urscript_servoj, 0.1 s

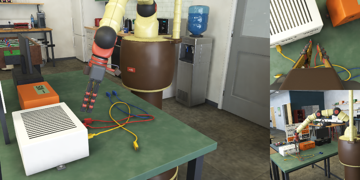R joints -21 49 34 47 -23 45 77, 788 206 90, 21 -22 -95, -65 -76 3, 25. Torso joints 410. Base. Camera 1374 848 457, -77 -54 -33, -57 82 1
servoj([-0.3629, 0.8552, 0.5959, 0.8163, -0.4058, 0.7836, 1.3387])
rq_move(206)
set_torso([0.410])
set_base([0.000, 0.000, 0.0000])

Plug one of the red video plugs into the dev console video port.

servoj([-0.3728, 0.9455, 0.5642, 0.7446, -0.4032, 0.7778, 1.3594])
set_base([0.000, 0.000, -0.0002])
